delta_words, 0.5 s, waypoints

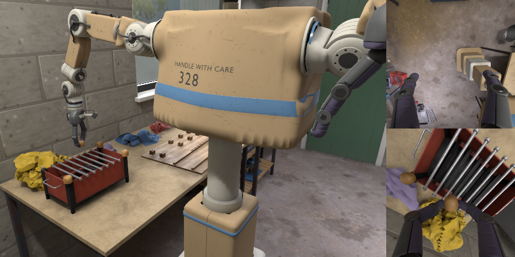R -480 469 1115, 0 100 0, -2 0 -100, 22, tips 0 -19 145, 0 20 146. L 219 112 283, 0 100 0, -83 0 56, 126, tips 0 75 146, 0 -74 147. Base. Camera 672, 0 34 94, 100 -1 0

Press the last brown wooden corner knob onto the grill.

R left 78 down 9 near 74 cw 22 close 14t500532483i500452467 L right 0 B500500500
